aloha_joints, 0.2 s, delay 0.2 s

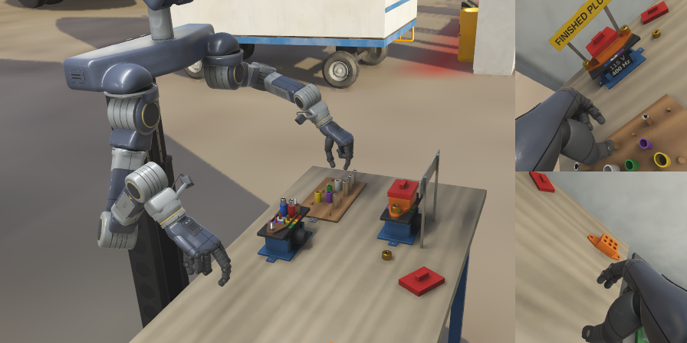R joints 89 25 -51 116 40 -95 -19, 383 -392 1007, 0 0 -100, 100 1 0, 69, tips 15 5 125, 24 88 126, 6 89 126, -10 40 66, -21 39 60. L joints 92 72 -104 119 49 -53 32, 416 311 982, 0 0 -100, -100 7 0, 15, tips 15 -25 124, 15 -68 126, 6 -43 74, -10 -40 66, -22 -39 60. Torso joints 666. Base. Camera 992 -1176 1668, -47 79 -40, 87 48 -7
[1.614, 1.262, -1.822, 2.070, 0.854, -0.930, 0.559, 0.16, 0.015, -0.025, 0.124, 0.015, -0.068, 0.126, 0.006, -0.043, 0.074, -0.010, -0.040, 0.066, -0.022, -0.039, 0.060, 1.562, 0.434, -0.889, 2.028, 0.700, -1.663, -0.339, 0.72, 0.015, 0.005, 0.125, 0.024, 0.088, 0.126, 0.006, 0.089, 0.126, -0.010, 0.040, 0.066, -0.021, 0.039, 0.060, 0.666, 0.000, 0.000, 0.000]

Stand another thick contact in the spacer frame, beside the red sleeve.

[1.651, 1.173, -1.905, 1.942, 0.744, -0.849, 0.557, 0.15, 0.015, -0.025, 0.124, 0.015, -0.067, 0.126, 0.006, -0.043, 0.074, -0.010, -0.040, 0.066, -0.022, -0.039, 0.060, 1.562, 0.433, -0.889, 2.028, 0.699, -1.662, -0.341, 0.72, 0.015, 0.005, 0.125, 0.024, 0.089, 0.126, 0.006, 0.089, 0.126, -0.010, 0.040, 0.066, -0.022, 0.039, 0.060, 0.666, 0.000, 0.000, 0.000]
